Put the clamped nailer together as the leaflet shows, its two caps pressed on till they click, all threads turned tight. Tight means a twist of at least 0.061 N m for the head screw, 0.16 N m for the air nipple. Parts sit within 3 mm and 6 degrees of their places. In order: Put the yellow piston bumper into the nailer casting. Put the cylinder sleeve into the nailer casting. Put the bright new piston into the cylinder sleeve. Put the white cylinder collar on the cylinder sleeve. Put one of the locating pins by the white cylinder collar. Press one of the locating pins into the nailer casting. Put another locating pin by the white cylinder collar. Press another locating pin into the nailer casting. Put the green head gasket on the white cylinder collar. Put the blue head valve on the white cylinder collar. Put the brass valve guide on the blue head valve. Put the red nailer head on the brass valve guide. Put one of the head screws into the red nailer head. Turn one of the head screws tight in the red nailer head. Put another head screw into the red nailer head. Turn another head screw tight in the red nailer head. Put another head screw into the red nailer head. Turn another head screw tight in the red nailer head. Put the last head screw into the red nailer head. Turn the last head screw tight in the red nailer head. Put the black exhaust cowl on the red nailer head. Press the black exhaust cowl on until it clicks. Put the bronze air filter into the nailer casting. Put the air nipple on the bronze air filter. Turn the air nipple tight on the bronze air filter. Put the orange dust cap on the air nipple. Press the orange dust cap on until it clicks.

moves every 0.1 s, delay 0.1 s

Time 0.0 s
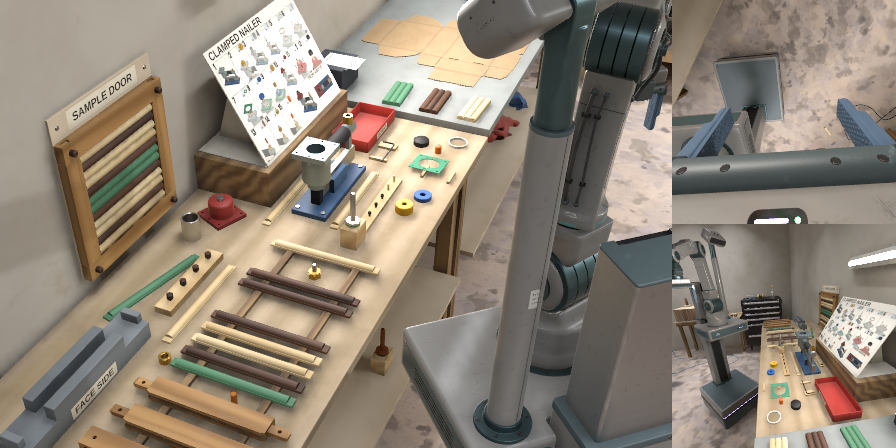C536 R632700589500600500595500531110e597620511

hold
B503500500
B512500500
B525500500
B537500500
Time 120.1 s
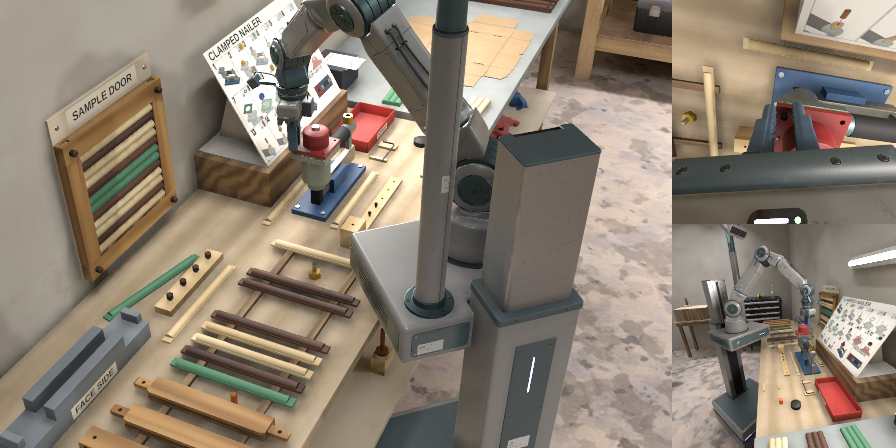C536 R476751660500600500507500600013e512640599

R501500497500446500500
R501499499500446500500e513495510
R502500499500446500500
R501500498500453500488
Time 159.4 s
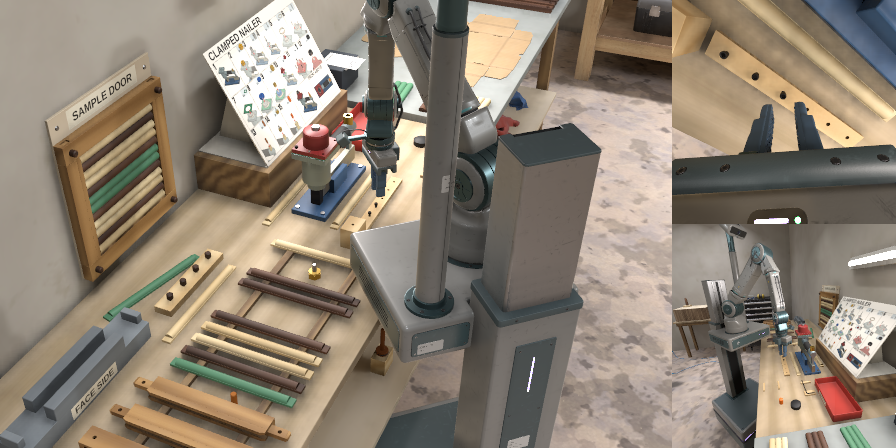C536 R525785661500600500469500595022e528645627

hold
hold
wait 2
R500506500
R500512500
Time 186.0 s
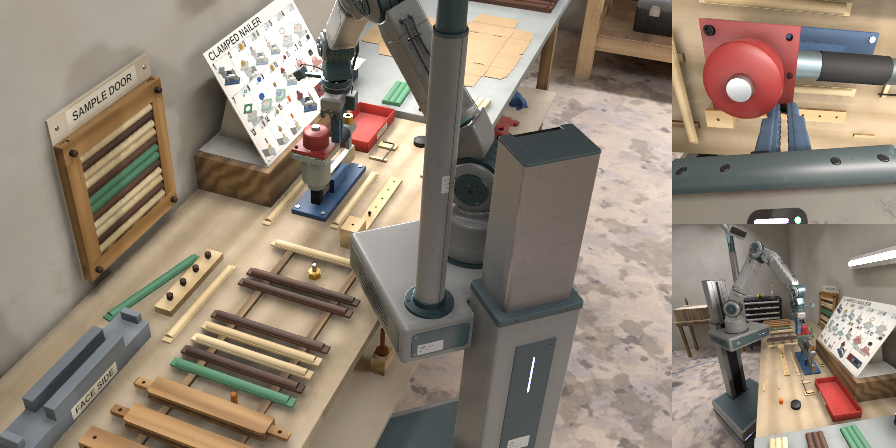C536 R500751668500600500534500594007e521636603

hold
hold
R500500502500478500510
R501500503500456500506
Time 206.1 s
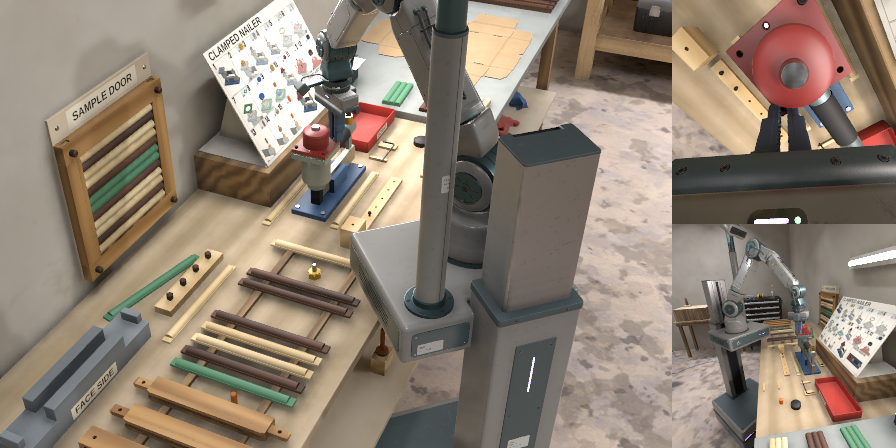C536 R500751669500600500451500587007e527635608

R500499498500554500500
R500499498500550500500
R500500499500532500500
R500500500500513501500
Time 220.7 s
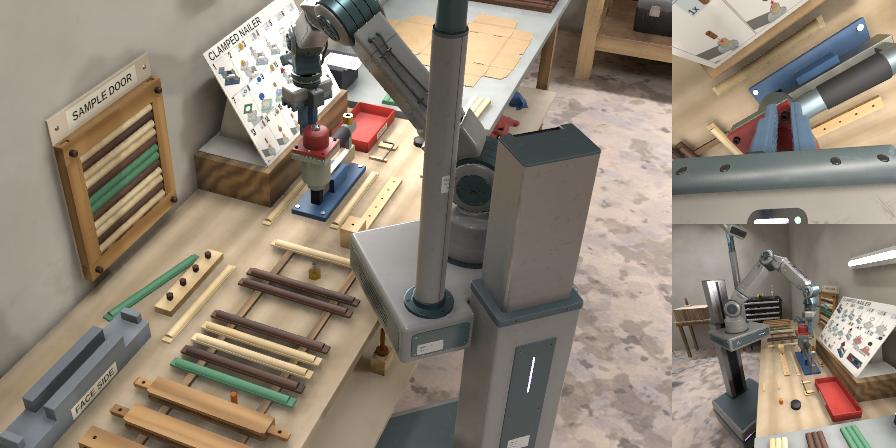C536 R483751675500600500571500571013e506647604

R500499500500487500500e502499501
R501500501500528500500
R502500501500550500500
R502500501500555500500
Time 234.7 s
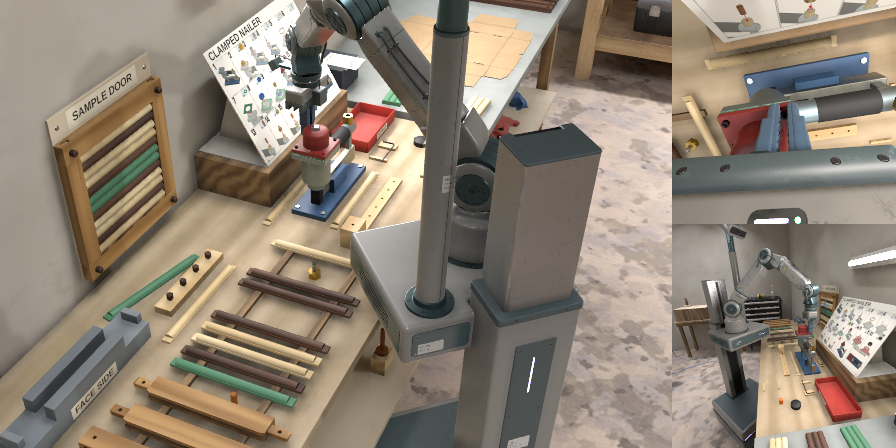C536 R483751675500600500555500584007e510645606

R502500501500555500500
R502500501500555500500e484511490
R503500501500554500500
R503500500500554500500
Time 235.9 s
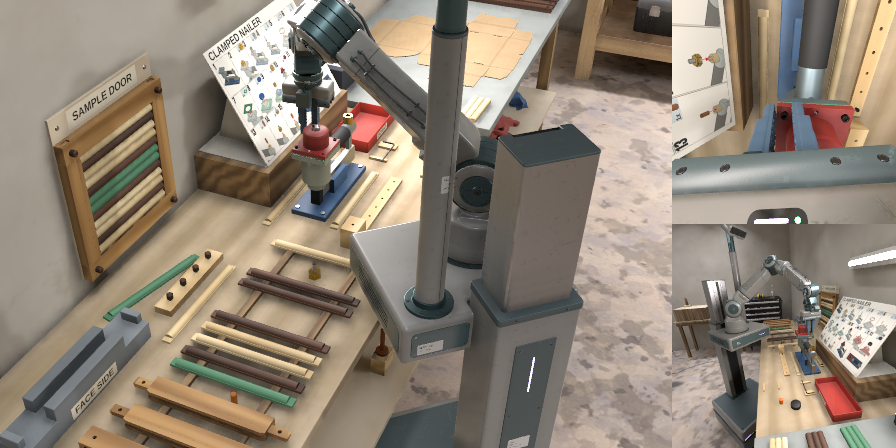C536 R484751676500600500598500483017e498653599

R498499499500445500500e513489508
R497500499500446500500
R498500499500446500500
R499500499500446500500
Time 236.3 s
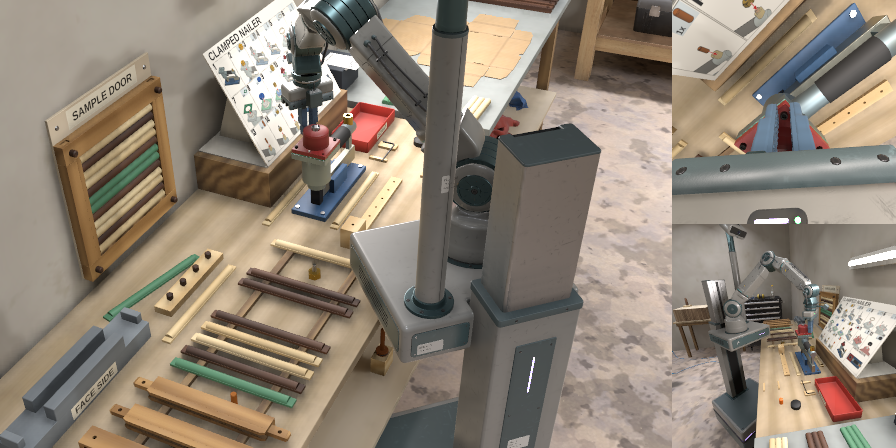C536 R483751675500600500582500557012e505648603

R499499498500453500488e512493507
R500500499500491500500
R501500501500532500500
R502500502500553500500e484509490
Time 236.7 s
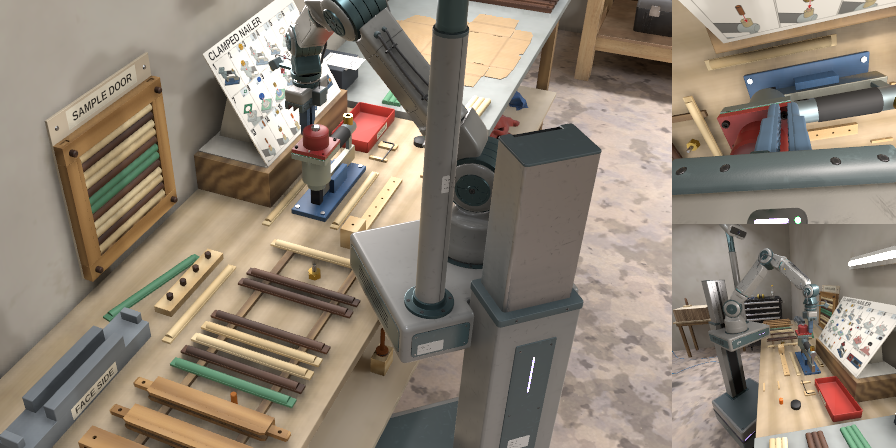C536 R483751675500600500556500583007e509646606

R502500501500557500500
R503500501500558500500
R503500501500558500500e484513489
R503500500500557500500
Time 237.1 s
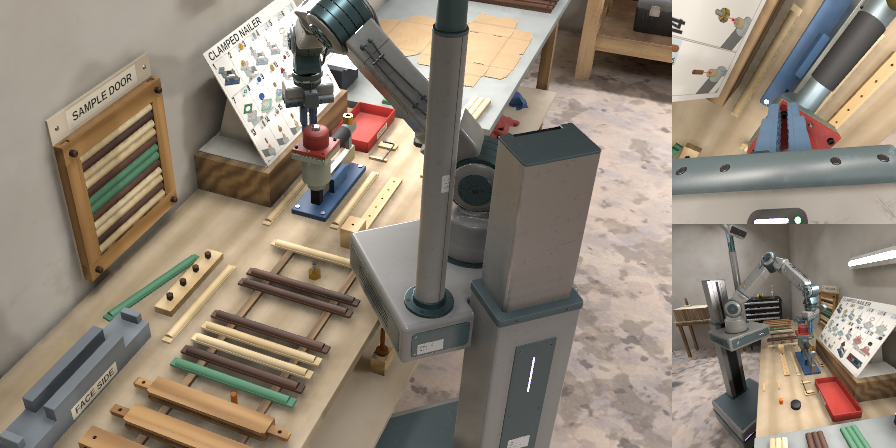C536 R484751676500600500599500515007e503649602

R503500500500549499510
R502500500500511499505
R500500500500470499500e506494504
R498499500500447500500
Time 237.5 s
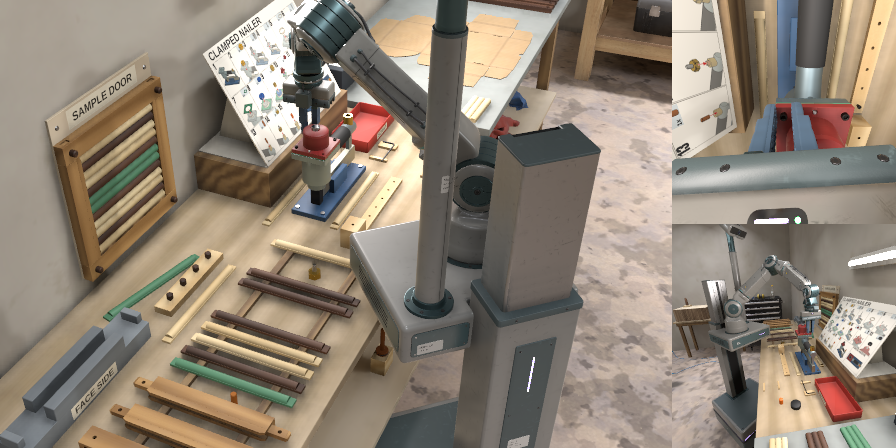C536 R484751676500600500597500476012e498653599

R498500500500442500500e515489509
R498500499500442500500
R498500499500443500500
R498499499500443500500e515490510
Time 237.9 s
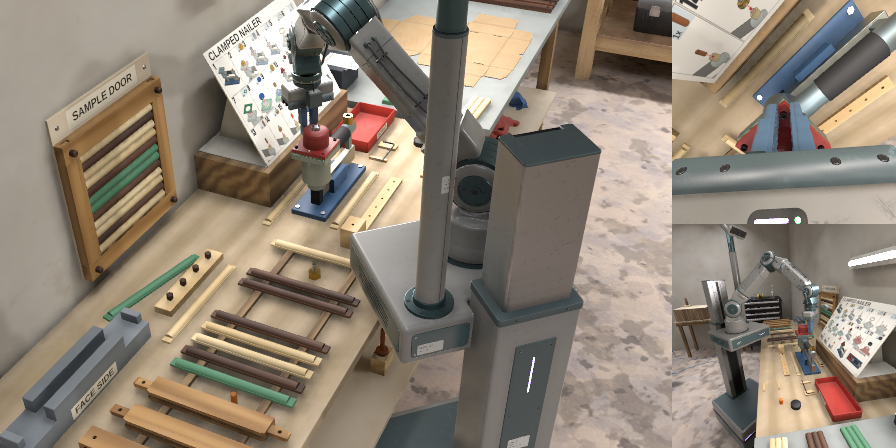C536 R484751675500600500584500555012e504649602

R499499499500450500488
R500500499500489500500
R501500501500531500500
R502500501500553500500e484510490
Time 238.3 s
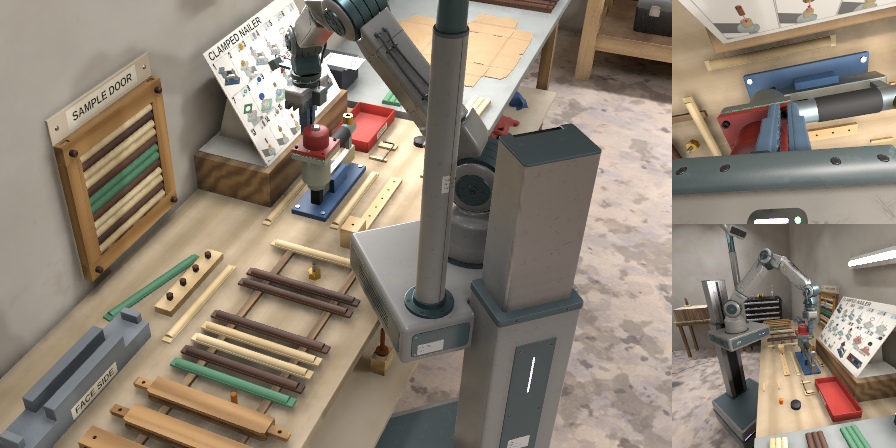C536 R483751675500600500556500583007e509645606

R502500501500558500500
R503500501500558500500
R503500501500557500500e483513489
R503500500500557500500
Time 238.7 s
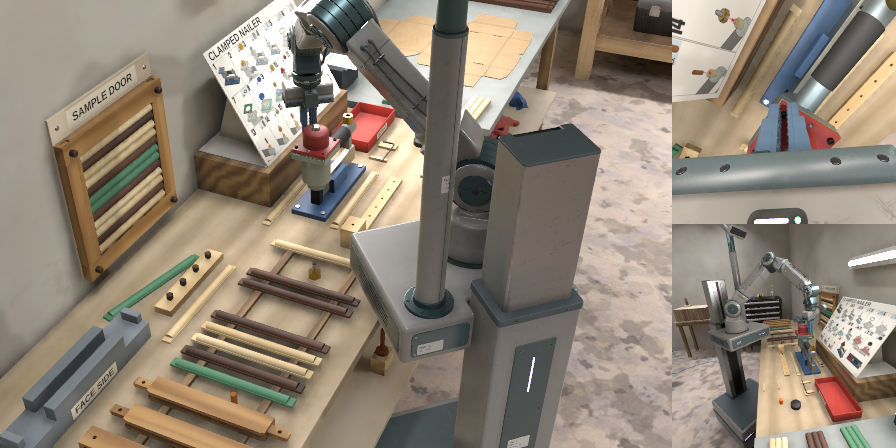C536 R484751676500600500599500515007e503649602

R503500500500550500510
R502500500500511500506
R500500500500469499500e506494504
R498500500500447500500
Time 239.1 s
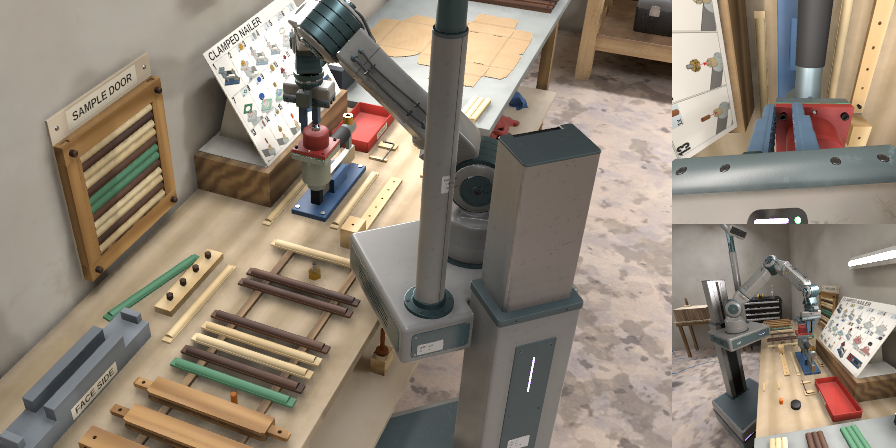C536 R484751676500600500597500476013e499653599

R497500500500443500500
R498500499500443500500e515489509
R498499499500442500500
R498500498500442500500
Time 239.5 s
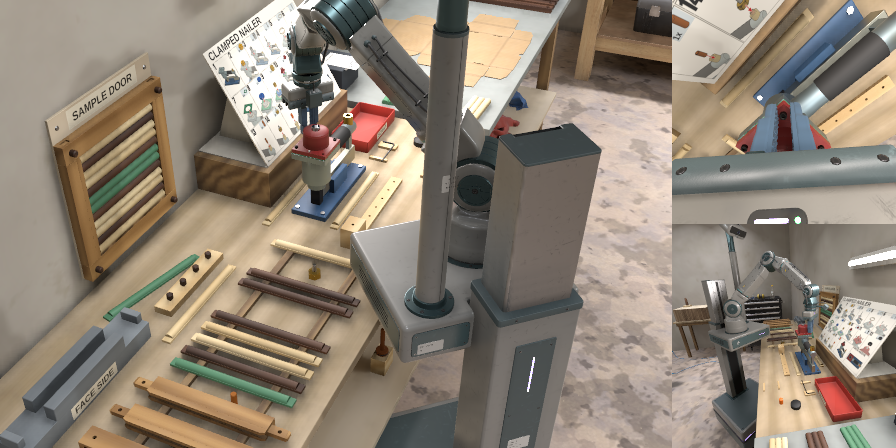C536 R484751675500600500584500554013e504648603

R499499499500450500487e513492508
R500500499500489500500
R501500501500531500500
R502500502500553500500e485510490
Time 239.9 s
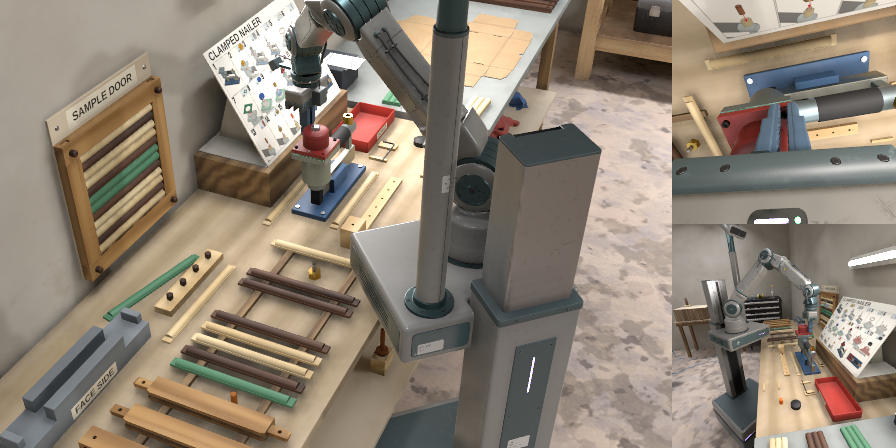C536 R483751675500600500556500583007e509646606

R502500502500557500500
R502500501500558500500
R503500501500558500500e483512489
R503500501500558499500
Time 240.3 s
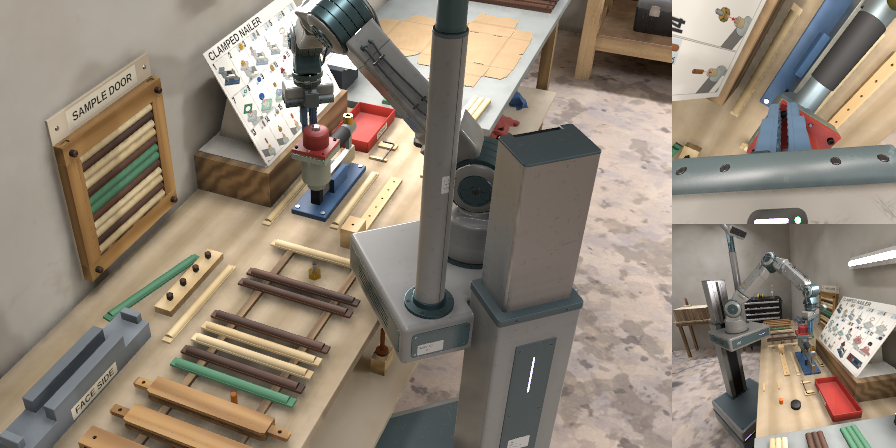C536 R484751676500600499599501515007e503650602

R503500500500550499510
R502500501501511499506
R500500500500469500500e507494504
R499499499500447500500
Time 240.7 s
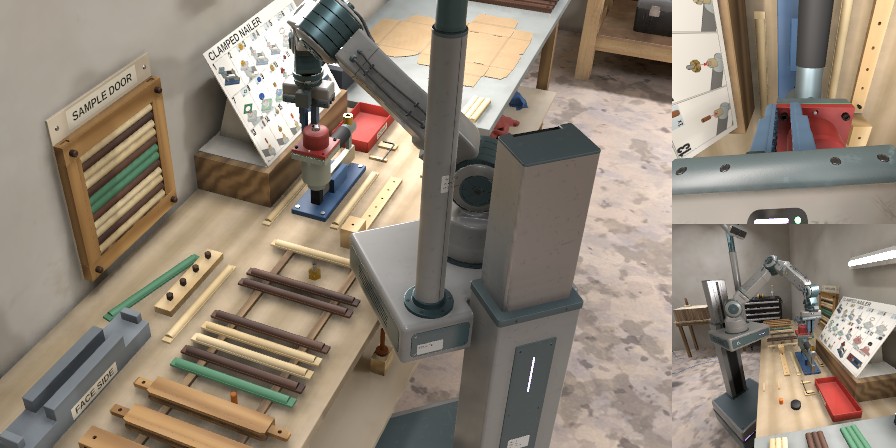C536 R484751676500600500597500475013e498653599

R498500500500443500500
R497500500500442500500e515488510
R498500499500442500500
R498500498500442500500
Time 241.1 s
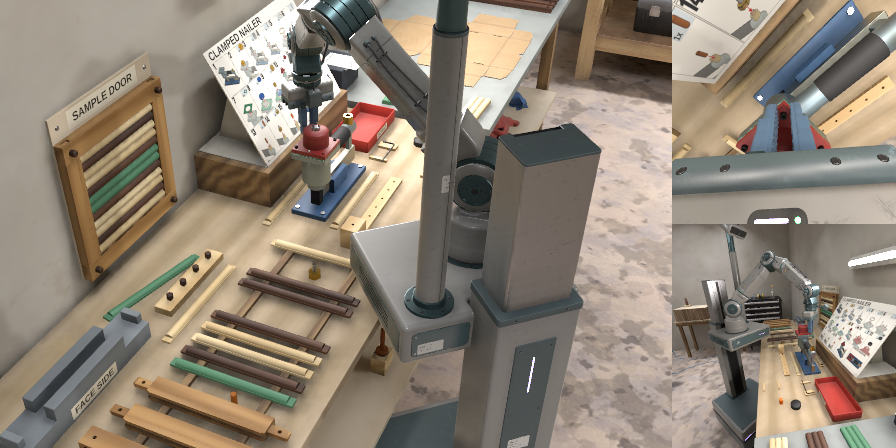C536 R484751676500600500584500555013e504648603

R499499499500450500487e514492508
R500499500500488500500
R501500501500529500500
R502500501500550500500e486509490
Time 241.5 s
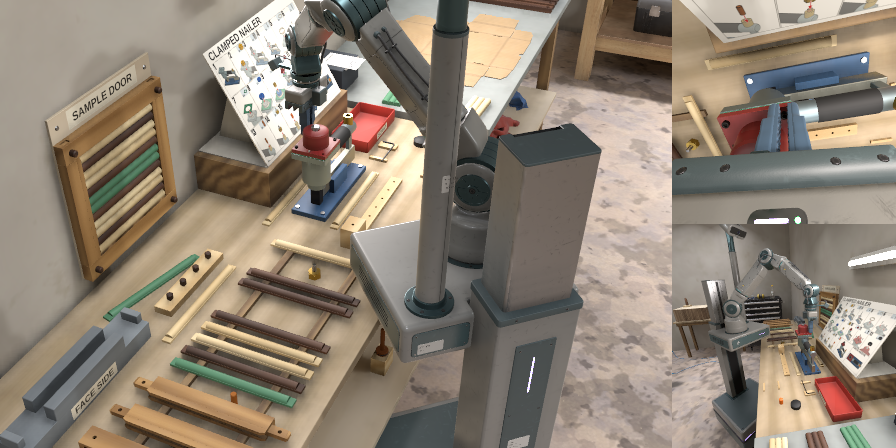C536 R483751675500600500555500583007e509646606

R502500501500554500500
R503500501500554500500
R503500501500554500500e484511490
R503500500500554500500
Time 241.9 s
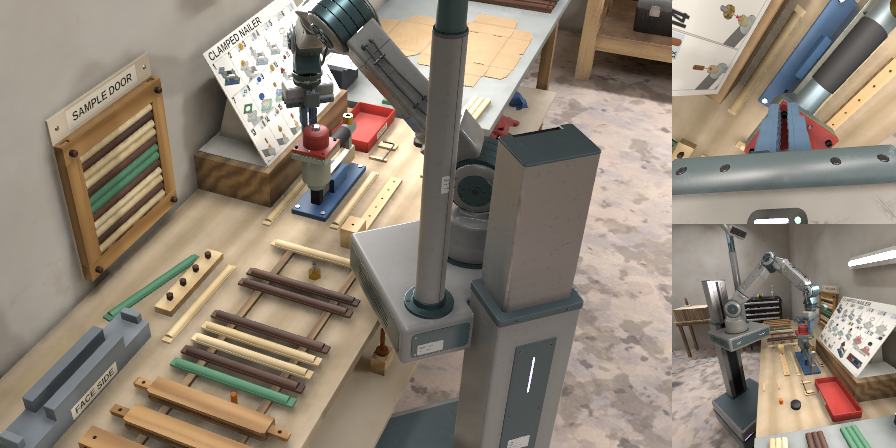C536 R484751676500600500598500521007e503649602

R503500500500550499500
R502500500500532499500
hold
R501500500500502500500
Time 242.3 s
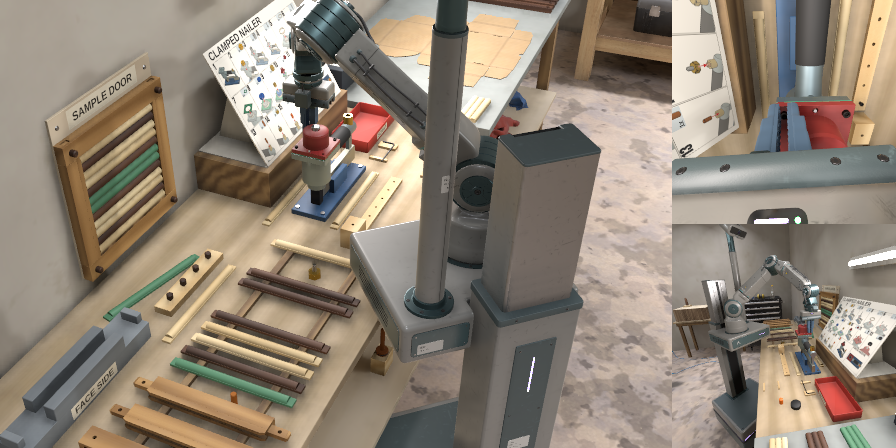C536 R484751676500600500593500464007e498653599

hold
R501500500500496500510
R500500500500478500505e504497502
R500500500500458500500
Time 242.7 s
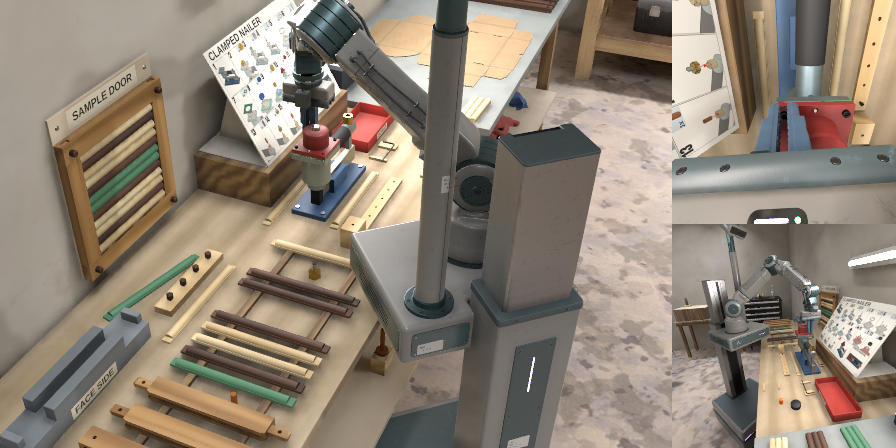C536 R484751676500600500595500468017e498653599

R499499500500448500500
R498499500500446500500e514489509
R498500500500446500500
R497500499500446500500
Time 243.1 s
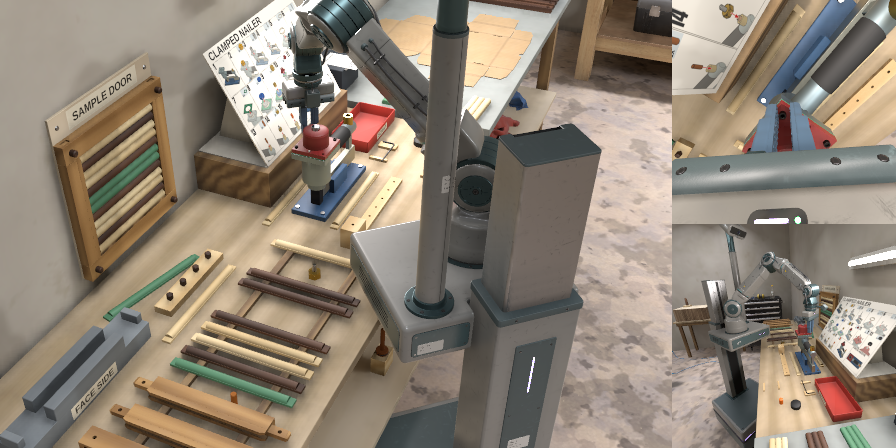C536 R484751676500600500591500541012e503649602

R498500499500446500500
R499499498500453500488e512492506
R500500499500491500500
R501500501500532500500
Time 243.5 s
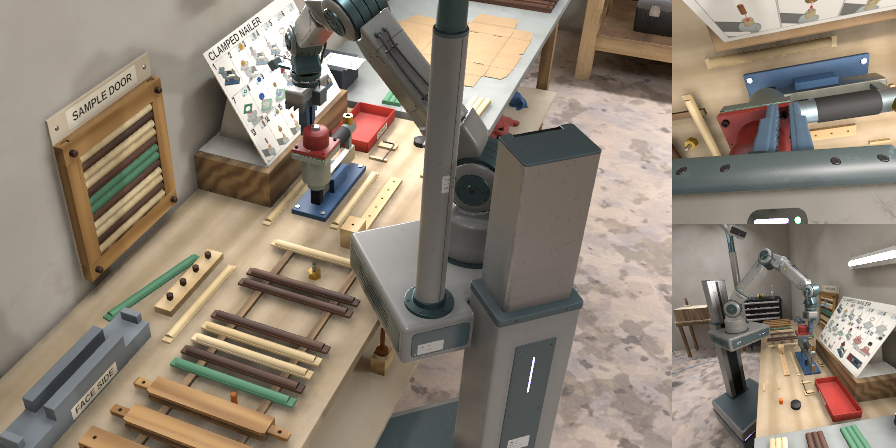C536 R483751675500600500545500589007e509646606

R502500501500553500500e484509490
R502500501500558500500
R503500501500558500500
R503500501500557500500e483513489
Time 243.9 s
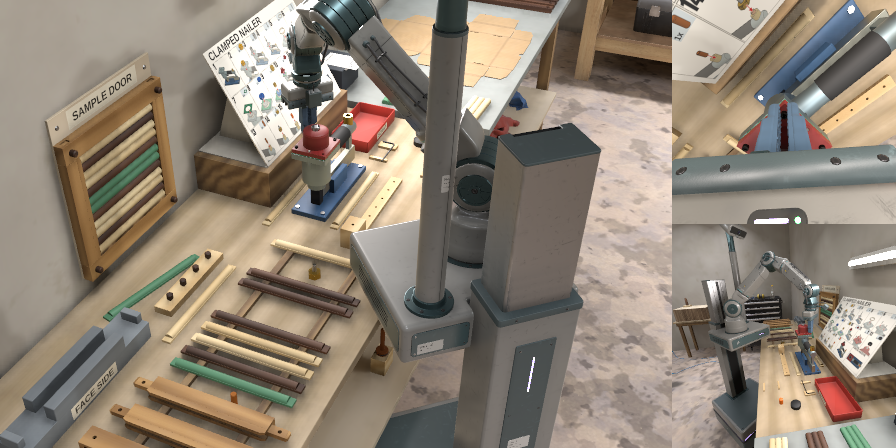C536 R484751676500600500594500535007e504648603

R503500500500557500500
R503500500500550499510
R502500500500512499506
R500500500500469499500e507494504
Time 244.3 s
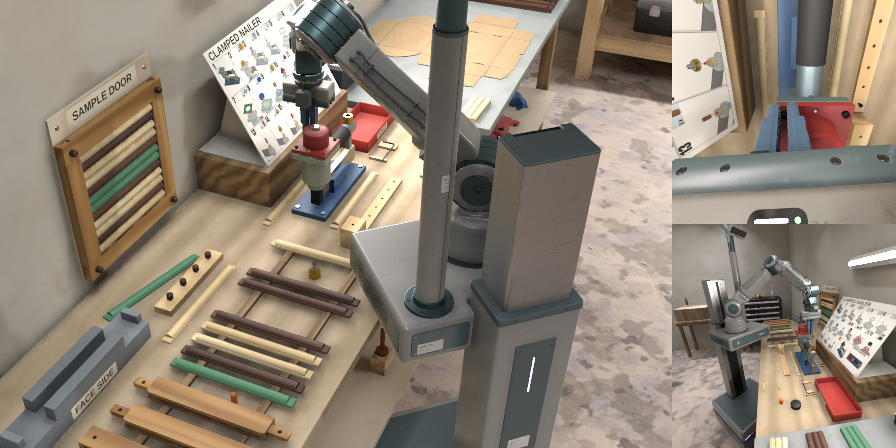C536 R484751676500600500593500464007e498653598

R499500500500447500500
R499500500500442500500
R499500499500442500500e515489509
R498499499500442500500
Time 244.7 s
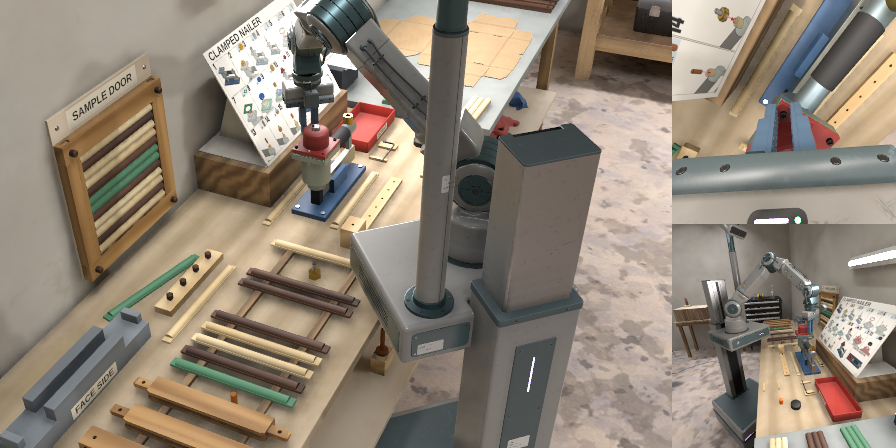C536 R484751676500600500593500536013e503649602

R497500498500442500500
R498499499500450500487
R500500500500489500500e502499501
R501500501500531500500
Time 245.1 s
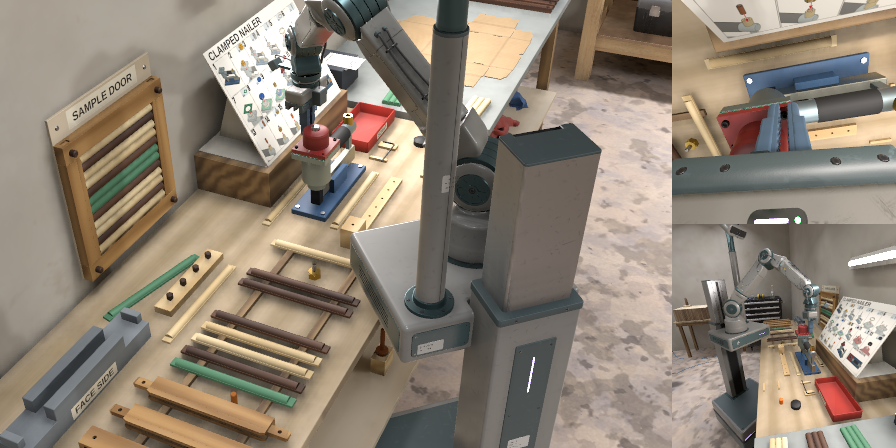C536 R483751675500600500546500589007e509645606

R502500501500553500500
R502500501500558500500e483511489
R503500501500558500500
R503500501500558500500e482513488
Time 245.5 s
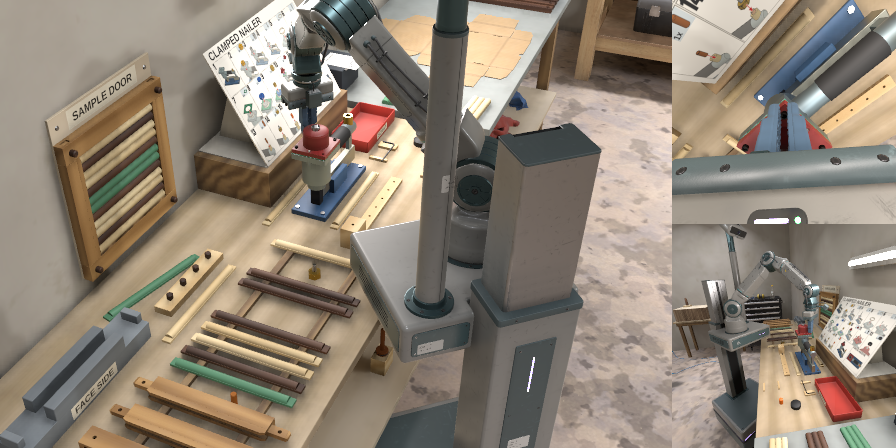C536 R484751676500600500594500535007e504648603

R503500500500557500500
R503500500500550499510
R502500500500511499505
R500500500500469500500e507494504
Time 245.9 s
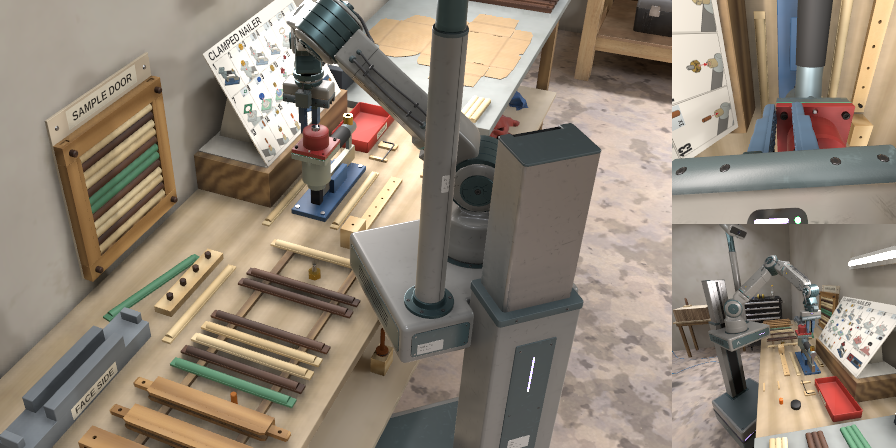C536 R485751676500600500593500464017e498653599

R498499500500447500500
R498500500500443500500
R497500499500442500500
R498499499500442500500e515489509
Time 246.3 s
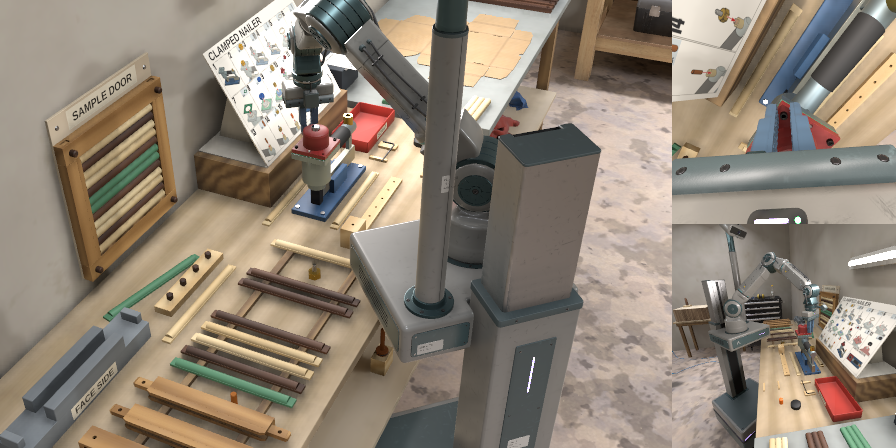C536 R484751676500600500593500536012e502650602

R499499498500443500500
R499500499500451500488
R500500500500489500500e503499501
R501500501500530500500
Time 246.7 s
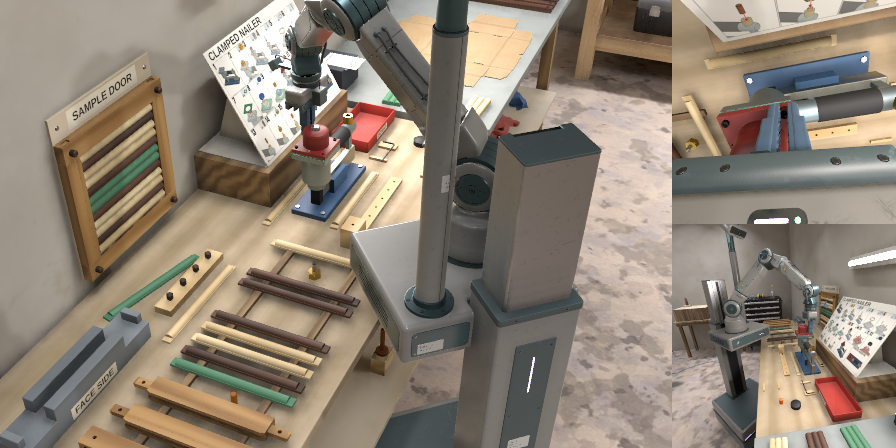C536 R483751675500600500546500589007e509645606

R501500502500553500500e484510489
R502500502500558500500
R502500501501558500500
R503500501501558500500e483512488
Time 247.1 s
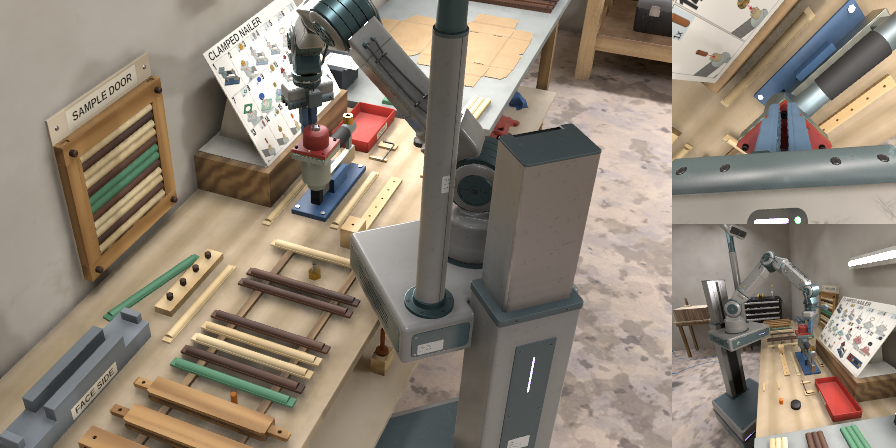C536 R484751675500600499594500535007e504649603

R503500501500557500500
R503500501500550500510
R502499501500511499506
R499500500500469499500e506495504
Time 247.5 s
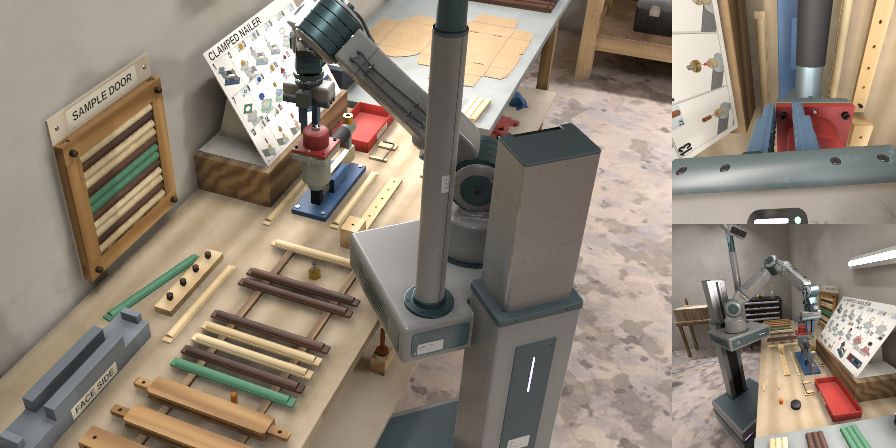C536 R485751676500600500593500464016e498653599

R498500500500447500500
R498500500500443500500
R498499499500443500500e516488509
R498499498500442500500
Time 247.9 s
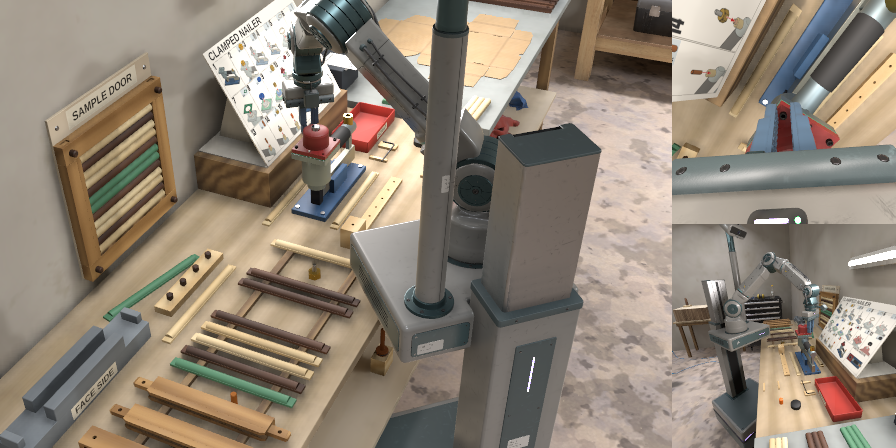C536 R484751676500600500593500536013e503650602

R498500498500442500500e515491509
R499500499500450500487
R500500500500488500500
R501500501500528500500
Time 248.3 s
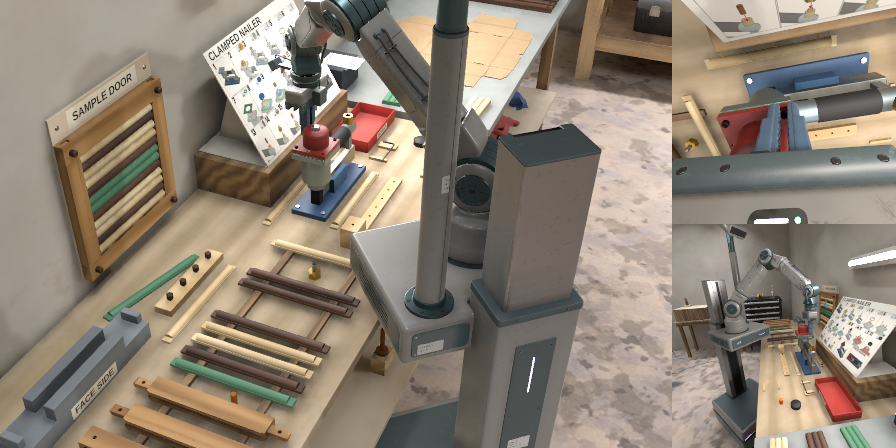C536 R483751675500600500546500589007e509646605

R502500501500550500500e485509490
R502500501500554500500
R502500501500554500500
R503500501500554500500e484512490
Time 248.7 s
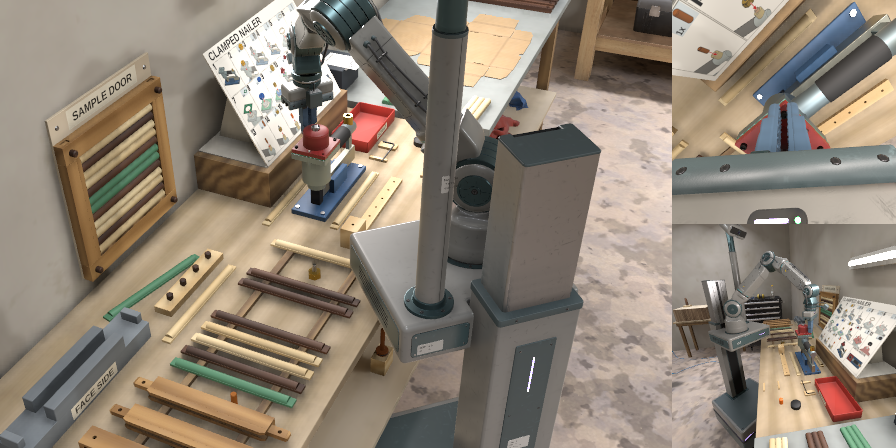C536 R484751676500600500592500540007e504648603

R503500501500554500500
R503500500500550499500
R502500500500532499500
R502500500500513500500
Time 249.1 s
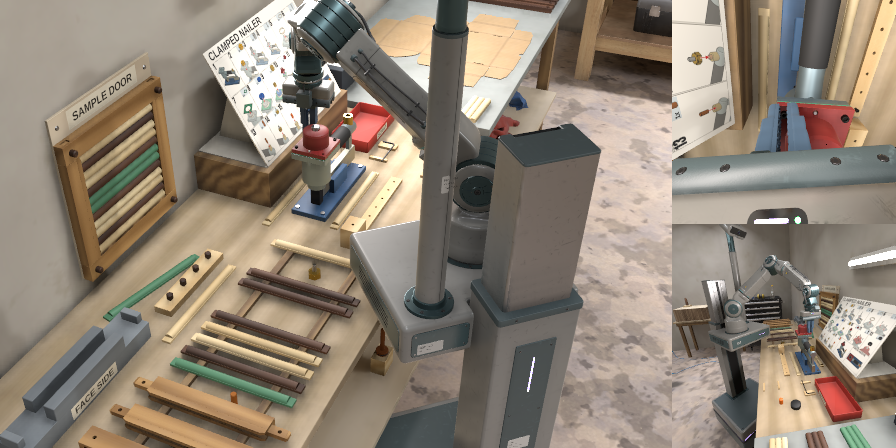C536 R484751676500600500595500468007e499653599

hold
hold
R501500501500478499510e503497502
R500500501500456499506
